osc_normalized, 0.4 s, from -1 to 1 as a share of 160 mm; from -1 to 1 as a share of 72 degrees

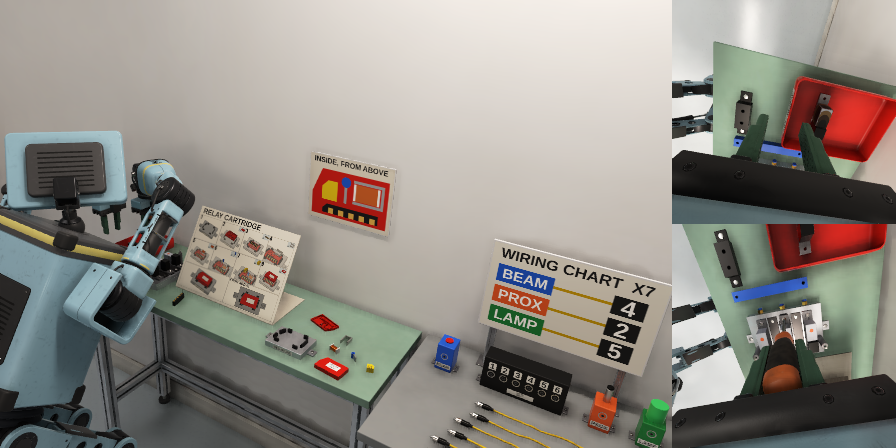R 479 77 182, 0 0 -100, 100 5 0, 29. L 464 269 132, 0 0 -100, 100 0 0, 40. Base. Camera -694 -1318 979, 81 44 -40, 50 -86 6

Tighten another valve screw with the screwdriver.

[-0.002, 0.007, 0.067, -0.004, 0.001, 0.256, 1.00, 0.000, 0.000, 0.000, 0.000, 0.000, 0.000, 0.28, 0.000, 0.000, 0.000]
